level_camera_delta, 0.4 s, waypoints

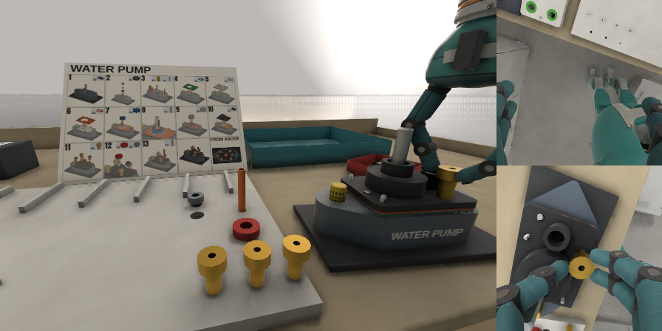R 241 77 238, 1 100 -1, 47 -1 -88, 21, tips 0 -19 145, 12 19 146, -12 18 146. L -355 -209 -18, 0 100 0, 88 0 48, 126, tips 0 75 145, 12 -74 147, -12 -74 147. Base. Head -29 18. Camera 189, 0 31 95, 100 0 0

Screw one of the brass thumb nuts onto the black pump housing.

R500500500501505500481t500513495i500490497m500491497 L500500500 B500500500 E501499
